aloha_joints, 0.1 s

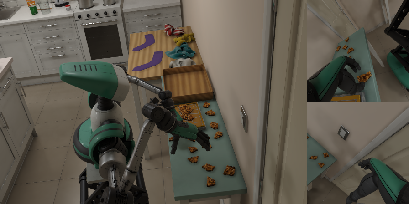R joints 116 95 -54 117 -80 106 -156, 317 -395 421, 3 -1 -100, 100 0 3, 96, tips 15 -12 123, 21 106 124, 4 106 125, -13 107 122, -28 104 102. L joints 62 79 -74 127 99 -49 -42, 354 170 40, 0 -2 -100, -19 98 -2, 38, tips 15 -21 124, 24 -73 125, 6 -73 125, -10 -40 66, -21 -39 60. Torso joints 268. Base. Camera 131 -1295 1229, 8 83 -54, 98 -17 -12
[1.077, 1.372, -1.291, 2.210, 1.736, -0.849, -0.738, 0.39, 0.015, -0.021, 0.124, 0.024, -0.073, 0.125, 0.006, -0.073, 0.125, -0.010, -0.040, 0.066, -0.021, -0.039, 0.060, 2.033, 1.651, -0.939, 2.050, -1.401, 1.845, -2.716, 1.00, 0.015, -0.012, 0.123, 0.021, 0.106, 0.124, 0.004, 0.106, 0.125, -0.013, 0.107, 0.122, -0.028, 0.104, 0.102, 0.268, 0.000, 0.000, 0.000]

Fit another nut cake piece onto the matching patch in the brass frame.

[1.073, 1.371, -1.294, 2.209, 1.732, -0.843, -0.739, 0.39, 0.015, -0.021, 0.124, 0.024, -0.073, 0.126, 0.006, -0.074, 0.125, -0.010, -0.040, 0.066, -0.021, -0.039, 0.060, 2.033, 1.651, -0.938, 2.050, -1.401, 1.845, -2.716, 1.00, 0.015, -0.012, 0.123, 0.021, 0.106, 0.124, 0.004, 0.106, 0.125, -0.013, 0.107, 0.122, -0.028, 0.104, 0.102, 0.268, 0.000, 0.000, 0.000]
